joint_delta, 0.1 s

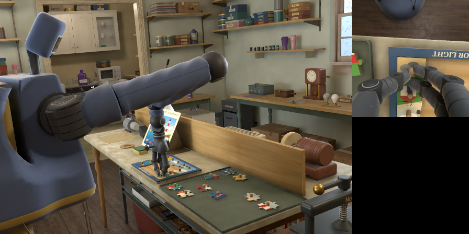R joints 104 18 -114 118 -67 2 109, 606 22 41, 1 1 -100, 18 98 1, 0, tips 0 -11 177, 15 15 179, -15 8 177. Torso joints 641. Base. Camera -372 -1386 656, 60 78 -20, 78 -62 -8

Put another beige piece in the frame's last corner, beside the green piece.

R497500498499501497499504t500498500i500502500m500503500 B500500500
